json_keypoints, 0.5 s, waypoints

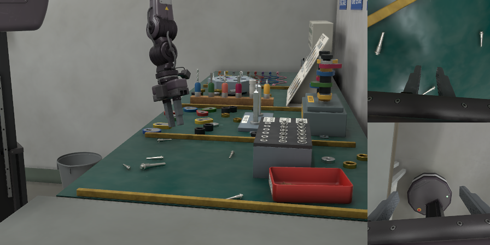R 403 -215 1004, 0 0 -100, -41 -91 0, 110. L 162 478 986, 31 1 -95, 92 24 30, 27. Base. Camera 1348 -226 1311, -83 51 -23, 53 85 -1
{"right": {"points": [403.8, -215.1, 1124.1, 430.3, -156.1, 1003.9, 376.5, -274.5, 1004.3]}, "left": {"points": [125.6, 477.2, 1100.6, 183.9, 483.7, 993.3, 140.7, 472.6, 979.4]}, "base": [0.0, 0.0, 0.000]}

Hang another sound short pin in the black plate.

{"right": {"points": [403.9, -215.1, 1124.2, 430.4, -156.1, 1004.0, 376.5, -274.4, 1004.4]}, "left": {"points": [71.0, 447.7, 1071.8, 97.8, 458.9, 953.0, 51.2, 463.2, 952.1]}, "base": [0.0, 0.1, 0.000]}
